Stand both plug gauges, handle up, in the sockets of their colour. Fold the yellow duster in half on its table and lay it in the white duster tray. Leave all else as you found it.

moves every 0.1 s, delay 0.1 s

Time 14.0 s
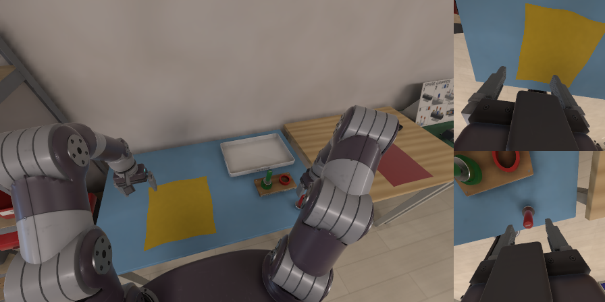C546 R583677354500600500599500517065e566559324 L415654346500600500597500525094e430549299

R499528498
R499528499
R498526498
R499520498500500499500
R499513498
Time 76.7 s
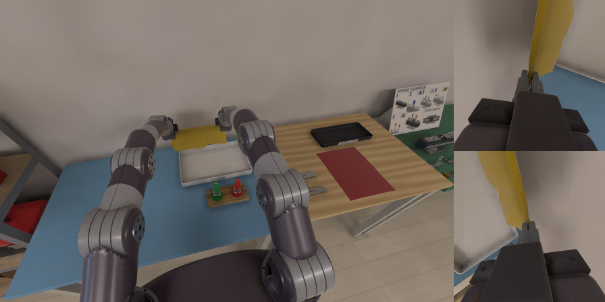C547 R490655443482577562487436576003e519582345 L428653430494576564517564425010e440590327

B500468501
L496500497 B499479501
B500490500
hold
hold
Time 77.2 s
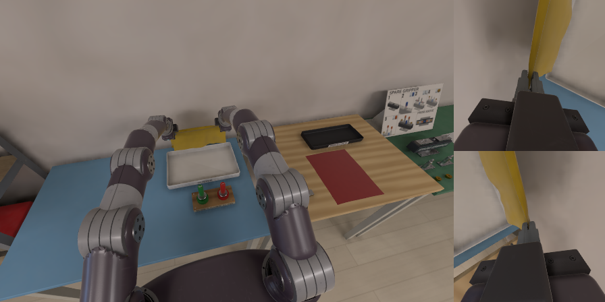C547 R489655442482577562487436576003e516582344 L428654430494576564517564425010e437590326

hold
hold
hold
hold
hold
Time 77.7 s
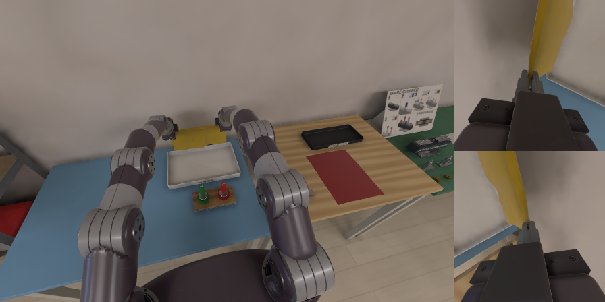C547 R490655443482577562487436576003e518582344 L429654430494576564517564425010e439590326

hold
R500499499500500500500 L500499498500500500500
hold
hold
hold
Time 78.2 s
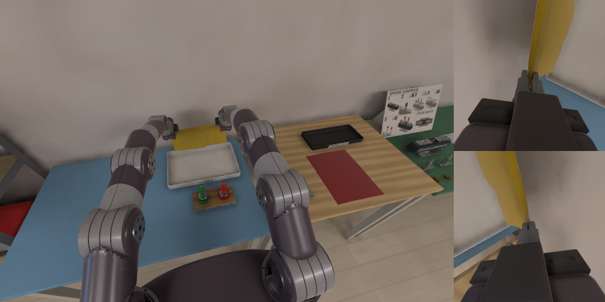C547 R490655443482577562487436576003e518582344 L429654430495576564517564425010e439590326

hold
hold
hold
hold
hold
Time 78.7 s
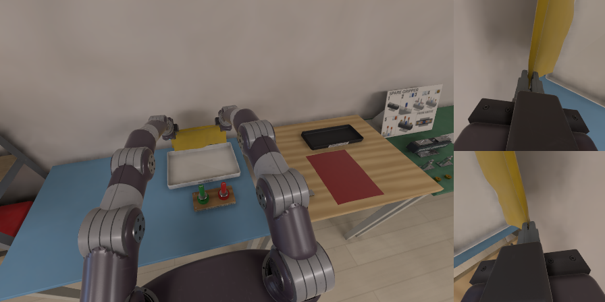C547 R490655443482577562487436576003e518582344 L429654430495576564517564425010e439590326

hold
hold
hold
hold
hold
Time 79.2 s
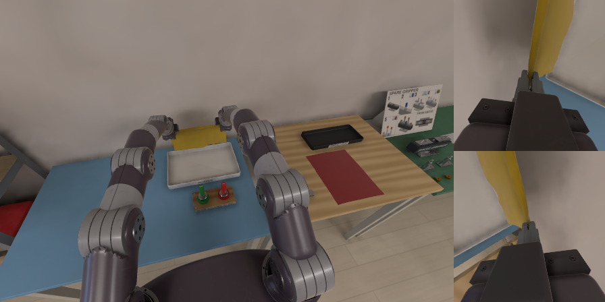C547 R490655443482576562487436576003e518582344 L429654430495576564517564425010e439590326

hold
hold
hold
hold
R498511496498499498500 L497509493498498499500
R496522493496497496500 L496520486496497498500
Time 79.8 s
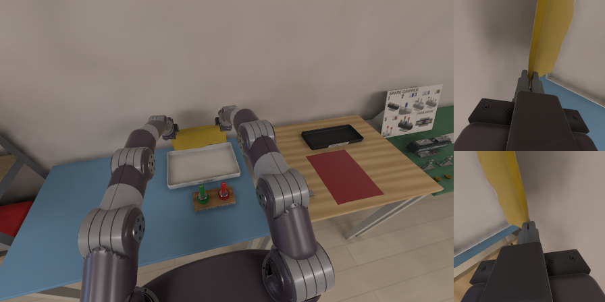C547 R490655443482577562487436576003e518583345 L429654430495576564517564425010e439590326

R497529486494497496500 L498527479494497498500
R500530479493498497500 L501528475492497498500
R504529473493499497500 L504528471492498498500
R506529471493500497500 L506527469492500499500
R506529472493500498500 L506528470492500499500
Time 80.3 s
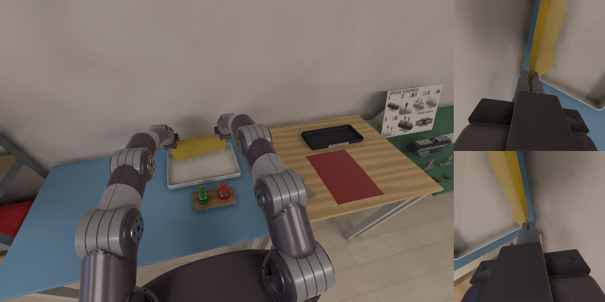C547 R490670434485584552480445581003e517586345 L430668419495583555523555419010e439589325

R506531473492500498500 L505531472491500499500
R506533474492500498500 L505533474491500499500
R506534475492500498500 L505533474492500499500
R506534474492500497500 L505533473492500499500
R506532474492500497500 L505532473492500499500
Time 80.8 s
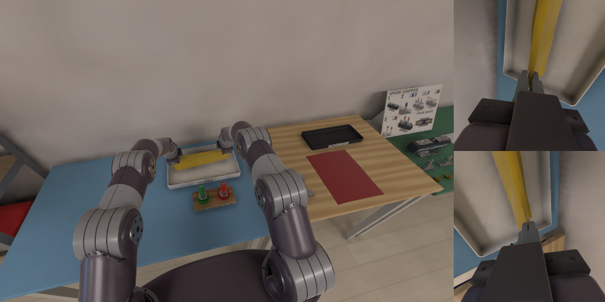C547 R493686421488591541478458588003e516590345 L433684406497590543524542412010e440592325

R506529474494500498500 L505528474493500500500
R505525476496500499500 L505524476495500500500
R505519479497500499500 L504519478
R504514481 L504513481
R503507488 L502507487
